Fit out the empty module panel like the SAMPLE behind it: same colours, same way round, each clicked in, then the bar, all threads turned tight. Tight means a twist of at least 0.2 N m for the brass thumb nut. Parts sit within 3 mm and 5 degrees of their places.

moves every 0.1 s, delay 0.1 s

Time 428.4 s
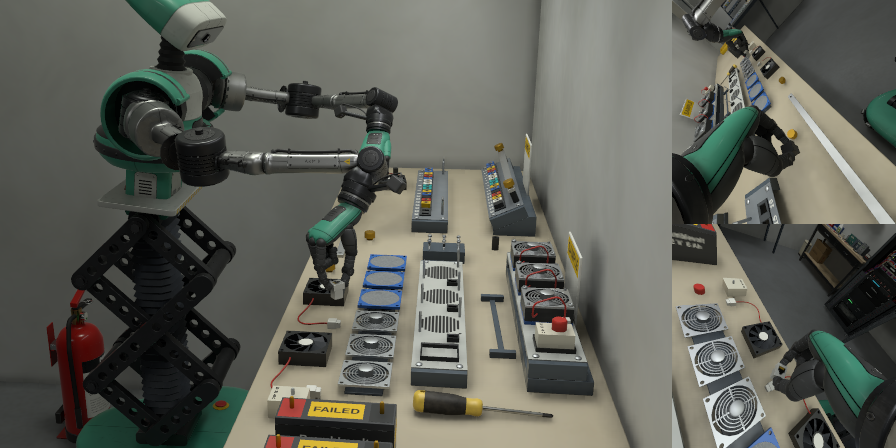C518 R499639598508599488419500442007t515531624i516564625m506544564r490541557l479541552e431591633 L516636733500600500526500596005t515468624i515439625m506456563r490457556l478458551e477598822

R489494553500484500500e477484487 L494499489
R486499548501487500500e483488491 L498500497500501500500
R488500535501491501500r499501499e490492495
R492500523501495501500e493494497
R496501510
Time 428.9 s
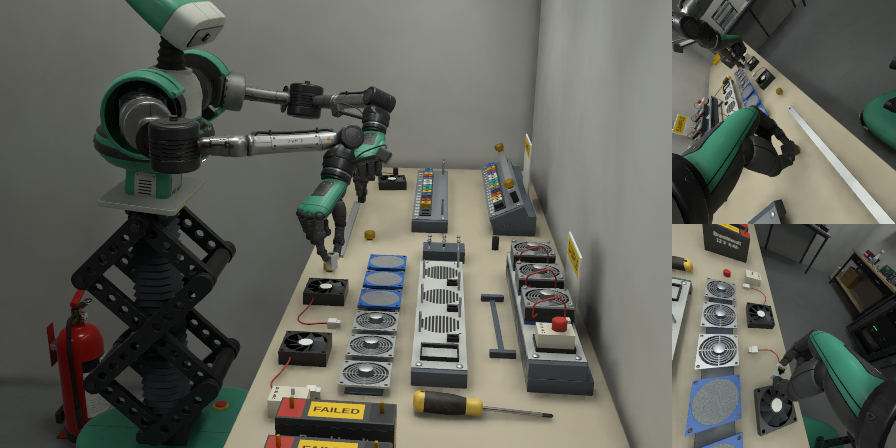C518 R494636621511599490435499424008t515531624i516564625m506545563r490542556l478542551e423585629 L513636729500600500531500595005t515468624i515439625m506456563r490457556l478458551e478598819

R499500503
R500499500501500500500
hold
hold
B504499503
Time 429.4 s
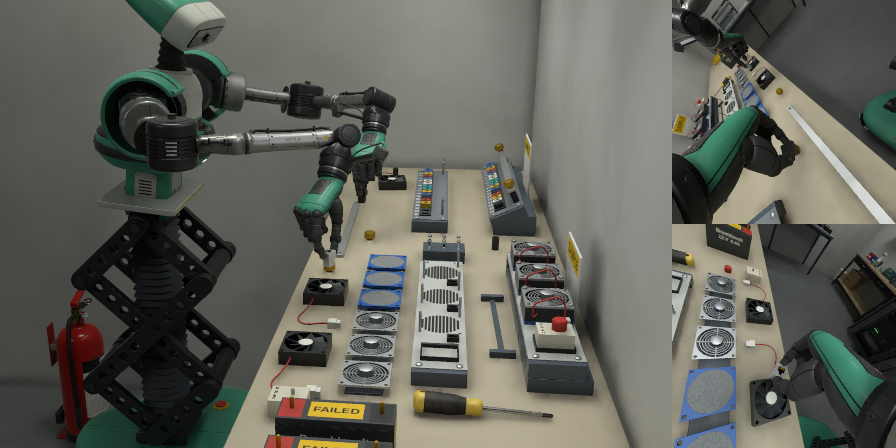C518 R494636623511599491436500423008t515531624i516564625m506545563r490542556l478542551e422585629 L513636728500600500531500595005t515468624i515439625m506456563r490457556l478458551e478598819

B510498507
R501501500 B517496512
B523495516
B529494520
B533493523
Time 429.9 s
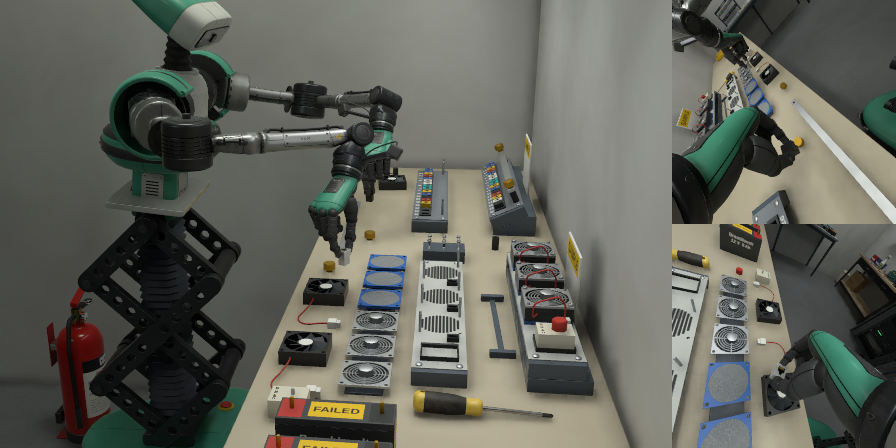C518 R506636625511599492439501421008t515531624i516564625m506545563r490542556l478542551e437585627 L521636731500600500527500596005t515468624i515439625m506456563r490457556l478458551e484598820

B536493525
B537493526
B536493526
B534493525
B531494523
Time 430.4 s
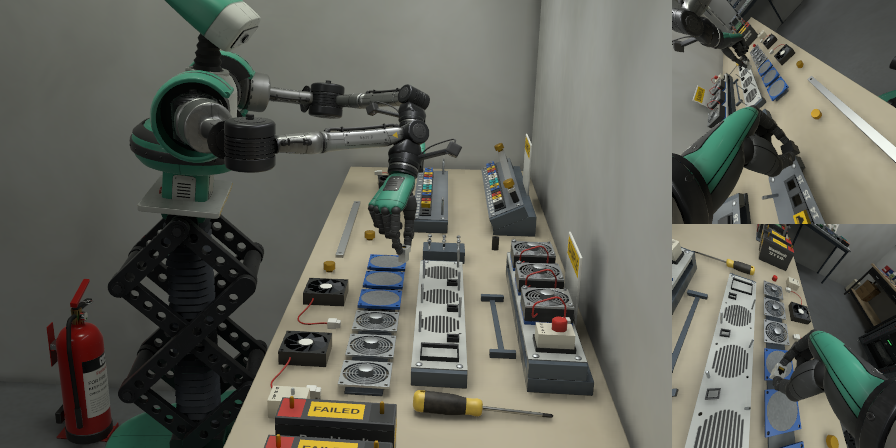C518 R533636630512599493446500416008t515531624i516564625m506545563r490542556l478542551e461585627 L540636737500600500519500598005t515468624i515439625m506456563r490457556l478458551e494598823

B527494519
B521495515
B514497510
B507499505
hold
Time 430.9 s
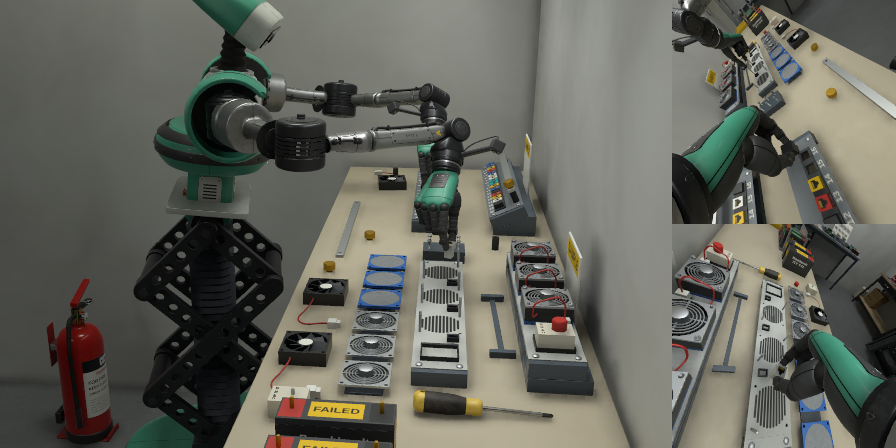C518 R554637635512599494451500413008t515531624i516564625m506545563r490542556l478542551e482585628 L554636742500600500513500599005t515468624i515439625m506456563r490457556l478458551e501598825

hold
hold
hold
hold
Lt503481493m500499500
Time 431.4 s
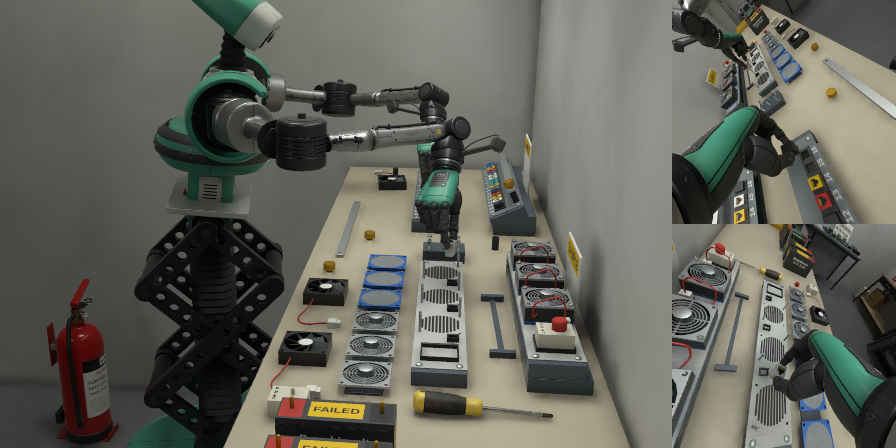C518 R554636635512599494452500413008t515531624i516564625m506545563r490542556l478542551e483585628 L553636743500600500512500599005t515468624i515439625m506456563r490457556l478458551e502598825

hold
Rt503520493i503482494r500501500
hold
hold
L500504500
